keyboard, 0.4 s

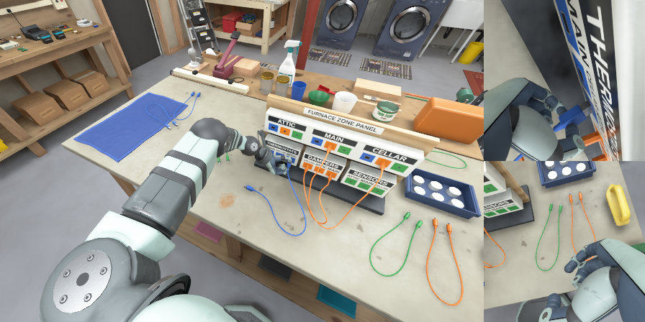R 499 333 90, -78 58 25, 63 72 29, 20, tips 13 17 91, 14 62 92, 5 37 62, -8 34 55. L 192 604 506, 100 8 3, 8 -99 11, 4, tips 15 -27 91, 15 -48 92, 5 -38 53, -8 -37 47. Base. Head 32 49. Camera 680, 0 75 66, 100 0 0

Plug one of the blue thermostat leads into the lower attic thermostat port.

L> d1 f2 x3 thumb 0 -1 0
